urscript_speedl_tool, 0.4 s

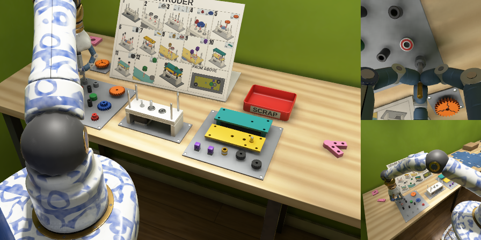R -332 647 1094, 0 100 1, -21 -1 98, 3, tips 0 -10 132, 7 4 133, -9 5 132. Base. Camera 694, -1 62 79, 100 1 0

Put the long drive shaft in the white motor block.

speedl(in_tool([0.000, 0.000, -0.008, 0.00, 0.00, 0.00]), a=5)
rq_move(247)
set_thumb([0.000, 0.018, -0.015])
set_index([-0.021, -0.012, -0.025])
set_middle([0.024, -0.012, -0.024])
set_base([0.000, 0.000, 0.000])
